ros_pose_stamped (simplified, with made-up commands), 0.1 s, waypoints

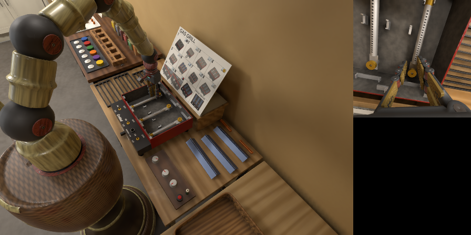R 609 157 89, 1 0 -100, -2 100 0, 28. Base. Camera 78 -542 946, 45 43 -78, 69 -72 0
pose: {position: {x: 0.6089, y: 0.1566, z: 0.0890}, orientation: {x: -0.010, y: 1.000, z: -0.001, w: 0.005}}
gripper: {position: 0.0280}
base: {forward: 0.0000, left: 0.0000, turn_left: 0.000}

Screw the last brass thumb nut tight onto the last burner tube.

pose: {position: {x: 0.6292, y: 0.1505, z: 0.0888}, orientation: {x: -0.008, y: 1.000, z: 0.000, w: 0.004}}
base: {forward: -0.0002, left: -0.0003, turn_left: 0.000}
